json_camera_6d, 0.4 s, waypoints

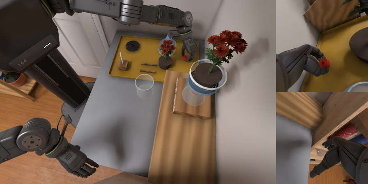R -188 238 513, 6 45 89, 76 56 -33, 81, tips 13 -10 103, 18 89 104, 3 90 105, -11 90 102, -24 88 86. L 275 -199 810, 6 45 89, -53 -74 41, 25, tips 13 -20 104, 21 -58 105, 5 -57 105, -8 -34 53, -18 -33 47. Base. Camera 680, -6 -45 -89
{"right": {"position": [-0.188, 0.238, 0.513], "rotation": [0.644, -0.700, 0.309, 0.763, 0.556, -0.330], "gripper": 0.081, "thumb": [0.013, -0.010, 0.103], "index": [0.018, 0.089, 0.104], "middle": [0.003, 0.090, 0.105], "ring": [-0.011, 0.090, 0.102], "little": [-0.024, 0.088, 0.086]}, "left": {"position": [0.275, -0.199, 0.810], "rotation": [-0.845, 0.500, -0.190, -0.531, -0.742, 0.409], "gripper": 0.025, "thumb": [0.013, -0.020, 0.104], "index": [0.021, -0.058, 0.105], "middle": [0.005, -0.057, 0.105], "ring": [-0.008, -0.034, 0.053], "little": [-0.018, -0.033, 0.047]}, "base": [0.000, 0.000, 0.000]}

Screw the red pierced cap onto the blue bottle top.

{"right": {"position": [-0.188, 0.238, 0.513], "rotation": [0.643, -0.701, 0.307, 0.763, 0.555, -0.331], "gripper": 0.081, "thumb": [0.013, -0.010, 0.103], "index": [0.018, 0.089, 0.104], "middle": [0.003, 0.090, 0.105], "ring": [-0.011, 0.090, 0.102], "little": [-0.024, 0.088, 0.086]}, "left": {"position": [0.283, -0.245, 0.790], "rotation": [-0.640, 0.704, -0.308, -0.766, -0.552, 0.330], "gripper": 0.010, "thumb": [0.015, -0.046, 0.095], "index": [0.018, -0.045, 0.101], "middle": [0.004, -0.043, 0.100], "ring": [-0.008, -0.034, 0.050], "little": [-0.017, -0.033, 0.044]}, "base": [0.000, 0.000, 0.000]}
